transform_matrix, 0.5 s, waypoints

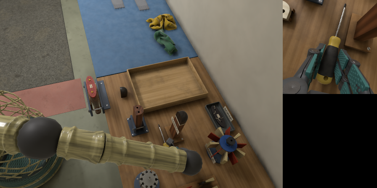R 1002 -245 32, -12 41 -91, 96 27 0, 32. Base. Camera 821 -524 983, 5 53 -85, 100 -2 5
matrix: -0.245 0.962 -0.117 1.002 0.873 0.271 0.406 -0.245 0.422 -0.003 -0.906 0.032; gripper: 0.032
base: 0.000 0.000 0.000

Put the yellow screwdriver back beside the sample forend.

matrix: -0.245 0.962 -0.117 1.001 0.873 0.271 0.406 -0.245 0.423 -0.003 -0.906 0.045; gripper: 0.049
